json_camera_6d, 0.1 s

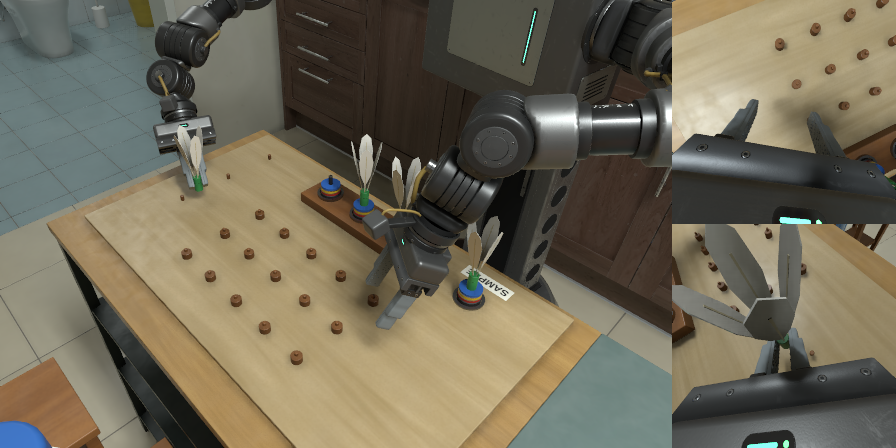R -270 -83 1020, 28 96 -10, -93 24 -29, 15. L 63 105 736, -42 73 54, -13 -64 76, 70. Base. Camera 648, 0 -77 -64
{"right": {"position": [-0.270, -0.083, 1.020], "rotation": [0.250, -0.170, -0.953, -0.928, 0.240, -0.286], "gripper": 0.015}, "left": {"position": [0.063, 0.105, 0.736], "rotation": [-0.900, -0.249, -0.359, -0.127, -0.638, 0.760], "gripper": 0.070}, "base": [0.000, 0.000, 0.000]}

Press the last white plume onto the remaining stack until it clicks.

{"right": {"position": [-0.210, -0.092, 1.009], "rotation": [0.249, -0.174, -0.953, -0.927, 0.243, -0.286], "gripper": 0.000}, "left": {"position": [0.063, 0.105, 0.736], "rotation": [-0.899, -0.250, -0.359, -0.127, -0.637, 0.760], "gripper": 0.070}, "base": [0.000, 0.000, 0.000]}
